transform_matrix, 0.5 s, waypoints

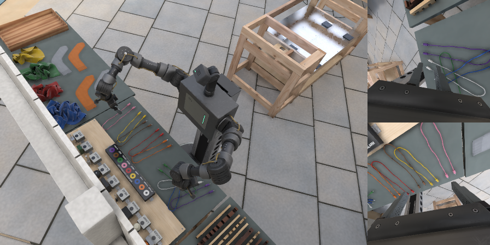R 465 -429 245, -34 6 -94, -18 -98 0, 110. L 389 326 198, -50 15 -85, 77 -38 -52, 30. Base. Camera 923 640 1745, -41 -38 -83, -77 63 9
right matrix: 0.924 -0.175 -0.340 0.465 -0.165 -0.984 0.060 -0.429 -0.345 0.001 -0.939 0.245; gripper: 0.110
left matrix: 0.400 0.765 -0.505 0.389 0.913 -0.379 0.148 0.326 -0.078 -0.520 -0.850 0.198; gripper: 0.030
base: 0.000 0.000 0.000

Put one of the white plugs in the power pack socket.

right matrix: 0.924 -0.175 -0.340 0.465 -0.165 -0.984 0.060 -0.429 -0.345 0.000 -0.939 0.244
left matrix: 0.767 0.228 -0.600 0.338 0.441 -0.866 0.235 0.309 -0.466 -0.445 -0.765 0.156
